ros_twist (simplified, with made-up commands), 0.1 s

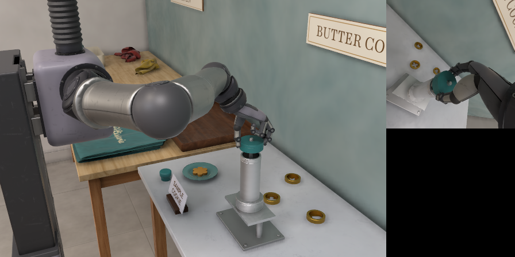R 432 -199 1056, 0 0 -100, 99 -11 0, 52, tips 12 7 105, 21 71 105, 5 72 105, -9 36 47. Base. Camera -6 -982 1488, 31 86 -40, 93 -36 -3

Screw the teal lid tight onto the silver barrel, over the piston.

twist: {linear: {x: 0.001, y: -0.002, z: -0.050}, angular: {x: 0.00, y: 0.00, z: 0.00}}
gripper: {position: 0.037}
thumb: {thumb_x: 0.000, thumb_y: 0.000, thumb_z: 0.000}
index: {index_x: 0.000, index_y: 0.000, index_z: 0.000}
middle: {middle_x: 0.000, middle_y: 0.000, middle_z: 0.000}
ring: {ring_x: 0.000, ring_y: 0.000, ring_z: 0.000}
cmd_vel: {linear: {x: 0.000, y: 0.000}, angular: {z: 0.00}}
